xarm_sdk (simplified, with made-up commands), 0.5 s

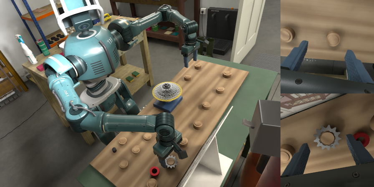R 606 -180 68, 1 1 -100, -11 -99 -2, 70. L 399 373 129, 1 0 -100, -14 -99 -1, 71. Base. Camera 868 -501 774, -56 51 -65, 76 62 -17
right.set_servo_cartesian([606.1, -179.9, 67.6, -179.1, -0.4, -6.5])
right.set_gripper_position(543)
left.set_servo_cartesian([398.6, 373.0, 129.0, -179.7, -0.5, -7.8])
left.set_gripper_position(551)
base.move(0.0, 0.0, 0.0)

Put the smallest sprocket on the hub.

right.set_servo_cartesian([607.4, -179.7, 49.8, -179.1, -0.5, -6.6])
left.set_servo_cartesian([398.6, 372.8, 129.2, -179.7, -0.5, -7.8])
base.move(0.0, 0.2, 0.0)
